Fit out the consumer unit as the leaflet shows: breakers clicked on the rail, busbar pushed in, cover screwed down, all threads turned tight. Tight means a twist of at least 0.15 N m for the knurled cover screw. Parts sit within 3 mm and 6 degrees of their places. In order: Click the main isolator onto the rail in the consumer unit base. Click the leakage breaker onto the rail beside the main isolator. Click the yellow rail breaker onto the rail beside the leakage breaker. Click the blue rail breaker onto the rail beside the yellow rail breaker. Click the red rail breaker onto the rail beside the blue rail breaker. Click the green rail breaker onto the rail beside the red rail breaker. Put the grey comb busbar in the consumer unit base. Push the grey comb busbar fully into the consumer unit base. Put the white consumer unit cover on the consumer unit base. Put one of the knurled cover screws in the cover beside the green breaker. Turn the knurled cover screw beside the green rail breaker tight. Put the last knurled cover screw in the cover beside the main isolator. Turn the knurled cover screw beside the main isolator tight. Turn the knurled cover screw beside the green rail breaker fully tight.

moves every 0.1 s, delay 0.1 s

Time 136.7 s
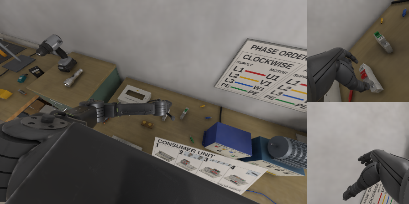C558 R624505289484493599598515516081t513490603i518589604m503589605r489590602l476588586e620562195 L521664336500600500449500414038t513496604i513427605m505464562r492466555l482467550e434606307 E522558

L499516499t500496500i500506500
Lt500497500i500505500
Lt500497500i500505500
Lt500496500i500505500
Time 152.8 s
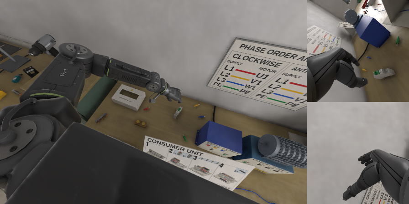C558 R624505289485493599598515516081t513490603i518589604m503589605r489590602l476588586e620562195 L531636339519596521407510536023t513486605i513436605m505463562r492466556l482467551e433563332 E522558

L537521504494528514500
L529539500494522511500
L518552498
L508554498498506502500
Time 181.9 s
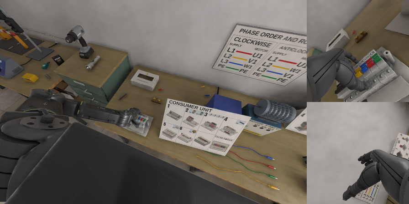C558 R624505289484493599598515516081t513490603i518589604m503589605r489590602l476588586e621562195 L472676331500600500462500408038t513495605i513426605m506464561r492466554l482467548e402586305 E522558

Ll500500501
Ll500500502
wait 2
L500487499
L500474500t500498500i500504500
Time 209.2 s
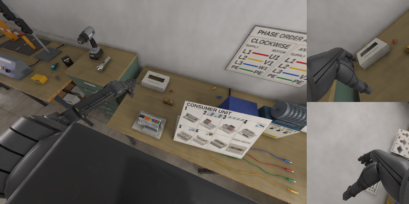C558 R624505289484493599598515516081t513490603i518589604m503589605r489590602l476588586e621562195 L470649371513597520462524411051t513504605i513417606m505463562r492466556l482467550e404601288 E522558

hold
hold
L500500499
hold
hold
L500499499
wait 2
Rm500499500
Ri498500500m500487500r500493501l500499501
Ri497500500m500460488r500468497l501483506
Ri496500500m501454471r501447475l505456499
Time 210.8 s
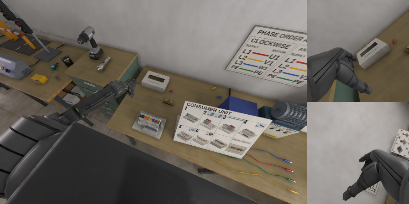C558 R624505289484493599598515516061t513490603i513589604m505538567r491534565l482532567e621562195 L471648371513597520462524411051t513504605i513417606m505463562r492466556l482467550e404602288 E522558

Rr500500498l501500498
R499500499r500500498l500500498
R501503501
R505508505501500499500
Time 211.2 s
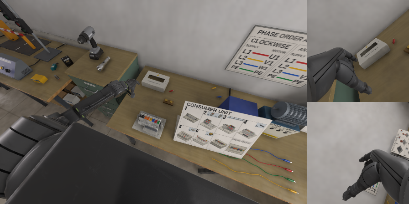C558 R624505289484493599598515516061t513489603i513589604m505537563r491533558l482532552e621562195 L471648371513597520462524411051t513504605i513417606m505463562r492466556l482467550e404602288 E522558

R510515510502500499500r500500498e498517507
R513524516503500498500e496527511
R513533524503500498500e495535517
R509542533503499496500r500501499e492543523
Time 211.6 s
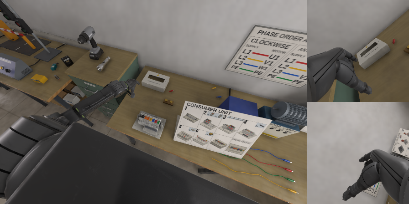C558 R628510293484491598598513517061t513489603i513589604m505537563r491533556l482533550e620566196 L471649371513597520462524411051t513504605i513417606m505463562r492466556l482467550e404602288 E522558

R501550542503497494500e489547529
R488556553503494492500e485551536
R471561563502491490500e481552543
R452565572499489489500e477550551
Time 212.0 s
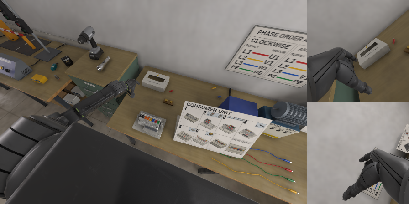C558 R627528309479489597597505522061t513489603i513589604m505537563r491534556l482533550e616584208 L471648371513597520462524411051t513504605i513417606m505463562r492466556l482467550e404602288 E522558

R434570580494487489500e474545558
R417575585487485488500
R403580585480483487500
R392584580473482484500e473514569
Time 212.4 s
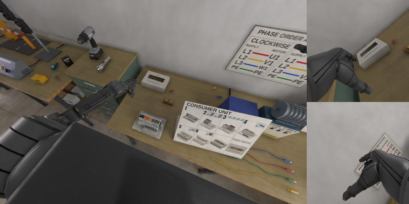C558 R605552335465503593593496536061t513489603i513589604m505537563r491534556l482533550e607597227 L471648371513597520462524411051t513504605i513417606m505463562r492466556l482467550e404602287 E522558

R384585569469482479500e475503569
R381583556467481473500e476494567
R384579540469481468500e476488565
R391573526471481463500e475484561
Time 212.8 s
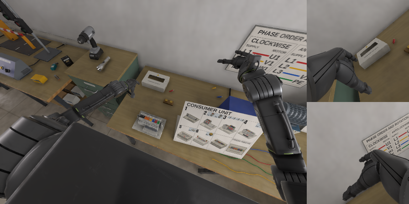C558 R568580356453542578583490555061t513489603i513589604m505537563r491534556l482533550e599598248 L471649371513597520462524411051t513504605i513417606m505463562r492466556l482467550e404602287 E522558

R403566513475482461500e476480556
R418558504479483460500e477478550
R435551498483485460500e479477544
R451543495487487462500e480478537
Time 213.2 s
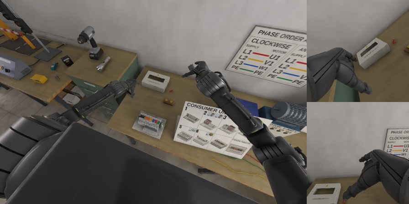C558 R543598359464573558566476571061t513489603i513589604m505537563r491534556l482533550e594594261 L471649371513597520462524411051t513504605i513417606m505463562r492466556l482467550e404602287 E522558

R465534494490489467500e483480530
R477525494493492472500e486483523
R485518494495494479500e489487517
R492511495497496485500e493490512
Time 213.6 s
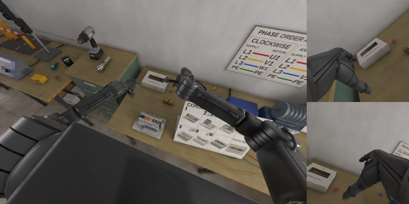C558 R532611357489588546545463581061t513489603i513589604m505537563r491534556l482533550e587587272 L471649371514597520462524411051t513504605i513417606m505463562r492466556l482467550e404602287 E522558

hold
hold
hold
hold
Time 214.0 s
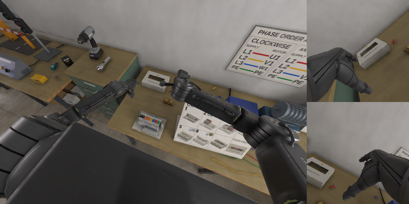C558 R531612357494589544541462583061t513489603i513589604m505537563r491534556l482533550e586586274 L471649371514597520462524411051t513504605i513417606m505463562r492466556l482467550e404602287 E522558

hold
R500499499
B502500500
B508502500
B517505500
B527508500
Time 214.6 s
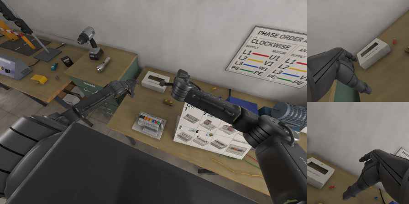C558 R531612358494589545541461583061t513489603i513589604m505537563r491534556l482533550e586586275 L471648371514597520462524411051t513504605i513417606m505463562r492466556l482467550e404602288 E522558

B536510500
B544511500
B549513500
B552514501
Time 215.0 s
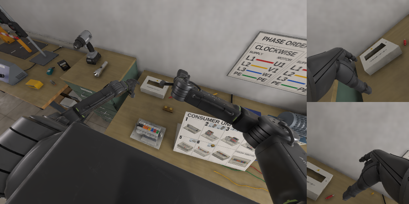C558 R531612357494589544541462583061t513489603i513589604m505537563r491534556l482533550e586586272 L471649371514597520462524411051t513504605i513417606m505463562r492466556l482467550e404602285 E522558

B554514501
B554514500
B551514500
B547513500
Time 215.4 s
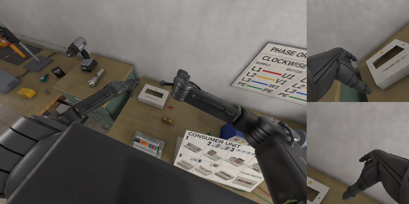C558 R530612357494590544541462583061t513489603i513589604m505537563r491534556l482533550e586585274 L471649370514597520462524411051t513504605i513417606m505463562r492466556l482467550e404602286 E522558

B541511500
B533509500
B524506500
B515503500
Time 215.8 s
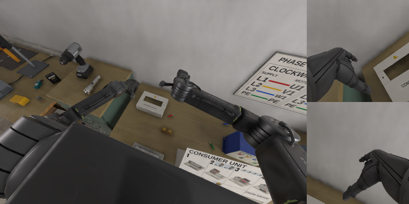C558 R530612356494590544541462583061t513489603i513589604m505537563r491534556l482533550e586585272 L471649370514597520462524411051t513504605i513417606m505463562r492466556l482467550e404601285 E522558

hold
hold
hold
hold
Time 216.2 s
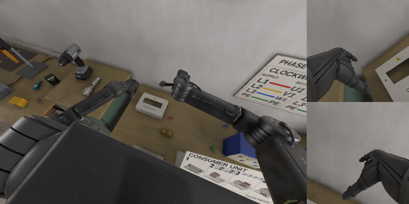C558 R530612356494589544541462583061t513489603i513589604m505537563r491534556l482533550e586586274 L471648370514597520462524411051t513504605i513417606m505463562r492466556l482467550e404601287 E522558

hold
hold
hold
hold
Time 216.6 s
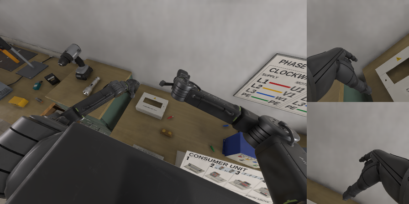C558 R531612357494590544541462583061t513489603i513589604m505537563r491534556l482533550e586585274 L471649371514597520462524411051t513504605i513417606m505463562r492466556l482467550e404602287 E522558

hold
hold
hold
R500512497498500501500t500501500i500499500 L500512501494501498500
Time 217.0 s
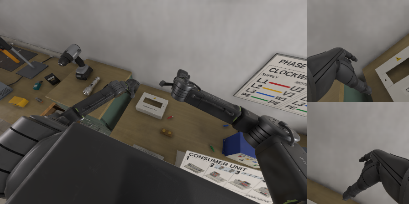C558 R531612357494589544541462583061t513489603i513589604m505537563r491534556l482533550e586586274 L471648371514597520462524411051t513504605i513417606m505463562r492466556l482467550e404602287 E522558

R499526495495499503500t500505501i500496501 L500525503487502496500
R497544492491499504500 L499542506479503493500
R496558490489499506500t500506502i500494502e493518491 L498551507475503491500
R495567488487499506500t500503501i500497501e491520490 L498549507479502492500
